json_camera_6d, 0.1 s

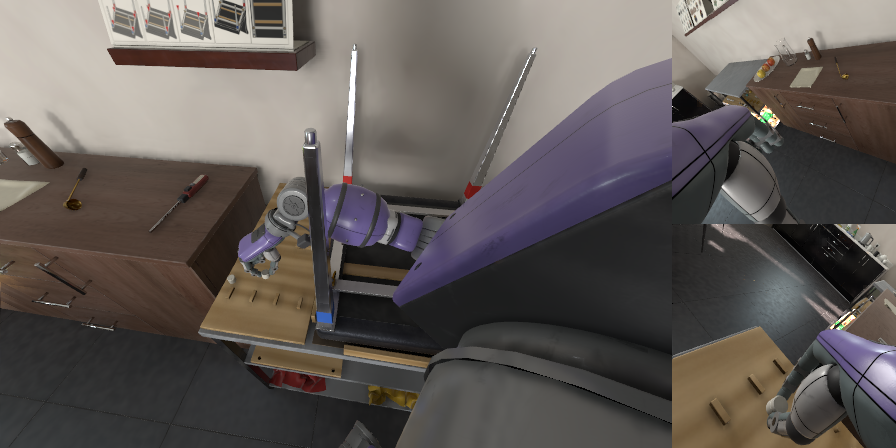R -173 115 543, -1 71 71, -97 17 -18, 6, tips 15 31 124, 16 60 125, 7 45 63, -10 42 56. L -520 84 -166, 0 71 71, 77 45 -46, 96, tips 15 12 123, 21 -106 124, 4 -106 125, -13 -107 122. Base. Head -50 45. Camera 534, 0 -71 -71
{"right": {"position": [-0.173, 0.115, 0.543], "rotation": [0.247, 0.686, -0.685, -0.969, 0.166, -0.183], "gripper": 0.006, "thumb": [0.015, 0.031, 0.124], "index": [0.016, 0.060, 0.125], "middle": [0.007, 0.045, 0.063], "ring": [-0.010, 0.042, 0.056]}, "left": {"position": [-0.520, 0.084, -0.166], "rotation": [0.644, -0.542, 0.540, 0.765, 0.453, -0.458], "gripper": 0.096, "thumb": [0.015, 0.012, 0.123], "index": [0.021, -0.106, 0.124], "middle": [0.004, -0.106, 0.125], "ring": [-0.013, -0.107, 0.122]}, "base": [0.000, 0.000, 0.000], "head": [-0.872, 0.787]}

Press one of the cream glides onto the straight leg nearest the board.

{"right": {"position": [-0.142, 0.105, 0.526], "rotation": [0.264, 0.678, -0.686, -0.963, 0.151, -0.222], "gripper": 0.000, "thumb": [0.016, 0.043, 0.121], "index": [0.018, 0.049, 0.121], "middle": [0.007, 0.044, 0.064], "ring": [-0.010, 0.041, 0.056]}, "left": {"position": [-0.519, 0.084, -0.166], "rotation": [0.644, -0.542, 0.540, 0.765, 0.453, -0.458], "gripper": 0.096, "thumb": [0.015, 0.012, 0.123], "index": [0.021, -0.106, 0.124], "middle": [0.004, -0.106, 0.125], "ring": [-0.013, -0.107, 0.122]}, "base": [0.000, 0.000, 0.000], "head": [-0.871, 0.787]}
